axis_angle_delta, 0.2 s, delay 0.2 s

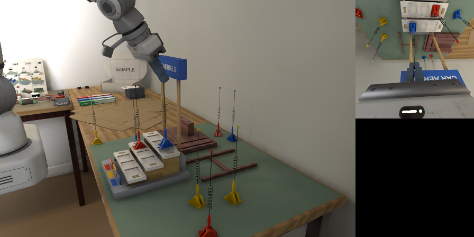R 491 -255 314, 53 0 -85, -1 100 0, 3. Base. Camera 159 -866 431, 50 80 -33, 85 -53 -1

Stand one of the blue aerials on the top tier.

position: 0.0 0.0 -0.8; rotation: 0.05 0.03 1.00 0.5; gripper: 0.0
base: 0.0 0.0 0.0
